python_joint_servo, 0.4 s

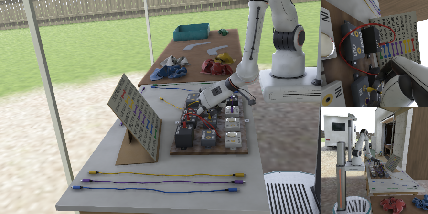R joints -55 25 138 -110 54 90, 438 213 62, 26 -56 -79, 90 43 0, 0, tips 25 51 155, 26 77 157, 9 64 89, -14 61 79, -31 59 72. Torso joints 586. Base. Camera 318 1668 687, 21 -91 -36, -98 -18 -11
arm.servo_j([-0.960, 0.428, 2.404, -1.921, 0.945, 1.576])
arm.gripper.move(0.000)
arm.move_thumb(0.025, 0.051, 0.155)
arm.move_index(0.026, 0.077, 0.157)
arm.move_middle(0.009, 0.064, 0.089)
arm.move_ring(-0.014, 0.061, 0.079)
arm.move_little(-0.031, 0.059, 0.072)
torso.move(0.586)
base.move(0.000, 0.000, 0.000)

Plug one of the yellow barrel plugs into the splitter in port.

arm.servo_j([-1.026, 0.517, 2.344, -1.895, 1.089, 1.477])
arm.move_thumb(0.025, 0.059, 0.152)
arm.move_index(0.027, 0.071, 0.153)
arm.move_ring(-0.015, 0.061, 0.079)
arm.move_little(-0.030, 0.059, 0.072)
